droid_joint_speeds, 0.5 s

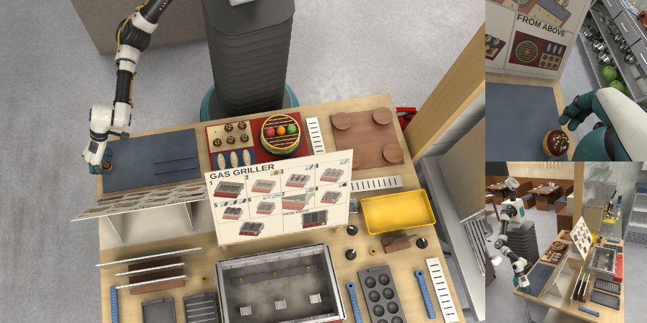R joints 7 51 66 32 -49 35, 406 -681 40, 0 0 -100, 71 -70 0, 42, tips 15 19 124, 23 75 125, 6 76 125, -10 40 66, -21 39 60. Torso joints 413. Base. Camera 1127 -327 1538, -36 9 -93, 28 96 -2

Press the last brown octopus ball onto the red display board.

[0.04, -0.04, -0.07, -0.02, 0.03, -0.04, 0.63, 0.000, 0.008, 0.000, 0.000, -0.010, 0.000, 0.000, -0.010, 0.000, 0.000, 0.000, 0.000, 0.000, 0.000, 0.000, 0.000, 0.000, 0.000, 0.000]
